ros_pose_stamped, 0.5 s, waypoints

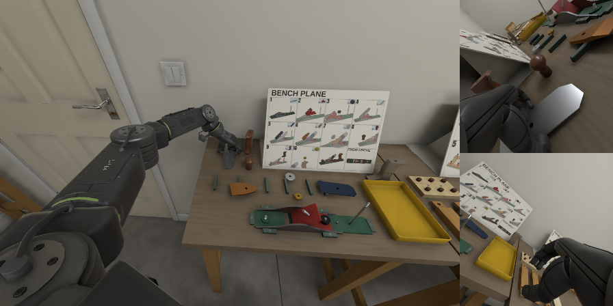R 427 -398 1042, 41 8 -91, 89 18 42, 33, tips 12 16 105, 20 62 105, 6 62 106, -8 33 56, -18 33 50. L 623 304 855, 0 0 -100, -38 93 0, 28, tips 13 -12 91, 13 -68 92, 5 -37 57, -8 -35 50, -18 -34 45. Base. Camera 127 39 1375, 65 35 -67, 47 -88 0
right_pose: {position: {x: 0.4274, y: -0.3982, z: 1.0418}, orientation: {x: 0.618, y: 0.756, z: 0.166, w: 0.135}}
right_gripper: {position: 0.0334}
right_thumb: {thumb_x: 0.0123, thumb_y: 0.0162, thumb_z: 0.1047}
right_index: {index_x: 0.0201, index_y: 0.0624, index_z: 0.1051}
right_middle: {middle_x: 0.0057, middle_y: 0.0621, middle_z: 0.1055}
right_ring: {ring_x: -0.0082, ring_y: 0.0334, ring_z: 0.0556}
right_little: {little_x: -0.0179, little_y: 0.0326, little_z: 0.0501}
left_pose: {position: {x: 0.6234, y: 0.3044, z: 0.8553}, orientation: {x: -0.191, y: 0.982, z: 0.002, w: 0.000}}
left_gripper: {position: 0.0280}
left_thumb: {thumb_x: 0.0131, thumb_y: -0.0122, thumb_z: 0.0910}
left_index: {index_x: 0.0130, index_y: -0.0683, index_z: 0.0917}
left_middle: {middle_x: 0.0049, middle_y: -0.0372, middle_z: 0.0567}
left_ring: {ring_x: -0.0084, ring_y: -0.0346, ring_z: 0.0502}
left_little: {little_x: -0.0178, little_y: -0.0339, little_z: 0.0454}
base: {forward: 0.0000, left: 0.0000, turn_left: 0.000}

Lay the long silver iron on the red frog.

right_pose: {position: {x: 0.4272, y: -0.3984, z: 1.0417}, orientation: {x: 0.618, y: 0.756, z: 0.166, w: 0.135}}
right_gripper: {position: 0.0335}
right_thumb: {thumb_x: 0.0123, thumb_y: 0.0164, thumb_z: 0.1046}
right_index: {index_x: 0.0198, index_y: 0.0630, index_z: 0.1053}
right_middle: {middle_x: 0.0058, middle_y: 0.0621, middle_z: 0.1056}
right_ring: {ring_x: -0.0082, ring_y: 0.0334, ring_z: 0.0557}
right_little: {little_x: -0.0175, little_y: 0.0327, little_z: 0.0494}
left_pose: {position: {x: 0.6233, y: 0.3045, z: 0.8673}, orientation: {x: -0.191, y: 0.982, z: 0.002, w: 0.000}}
left_gripper: {position: 0.0131}
left_thumb: {thumb_x: 0.0131, thumb_y: -0.0212, thumb_z: 0.0891}
left_index: {index_x: 0.0140, index_y: -0.0583, index_z: 0.0887}
left_middle: {middle_x: 0.0049, middle_y: -0.0371, middle_z: 0.0544}
left_ring: {ring_x: -0.0084, ring_y: -0.0358, ring_z: 0.0483}
left_little: {little_x: -0.0179, little_y: -0.0349, little_z: 0.0441}
